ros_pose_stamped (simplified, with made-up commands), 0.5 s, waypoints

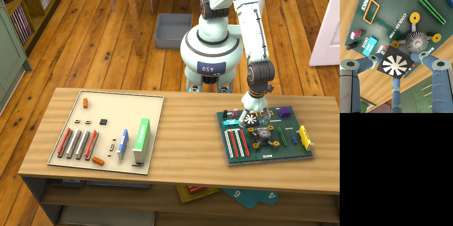R 547 152 132, -1 -1 -100, 97 26 -1, 63, tips 0 -38 146, 35 20 146, -35 20 146. Base. Camera 1472 -49 1176, -67 -9 -74, -9 100 -4
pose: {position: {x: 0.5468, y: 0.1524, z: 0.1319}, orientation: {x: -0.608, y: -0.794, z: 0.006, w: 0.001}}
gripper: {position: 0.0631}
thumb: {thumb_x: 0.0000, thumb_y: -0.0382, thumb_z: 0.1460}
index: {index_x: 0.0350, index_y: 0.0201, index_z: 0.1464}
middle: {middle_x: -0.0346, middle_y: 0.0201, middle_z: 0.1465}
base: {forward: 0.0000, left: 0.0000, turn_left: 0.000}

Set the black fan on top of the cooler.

pose: {position: {x: 0.5663, y: 0.2141, z: 0.1163}, orientation: {x: -0.644, y: -0.765, z: -0.001, w: 0.002}}
gripper: {position: 0.0485}
thumb: {thumb_x: 0.0000, thumb_y: -0.0328, thumb_z: 0.1447}
index: {index_x: 0.0262, index_y: 0.0159, index_z: 0.1444}
middle: {middle_x: -0.0260, middle_y: 0.0165, middle_z: 0.1445}
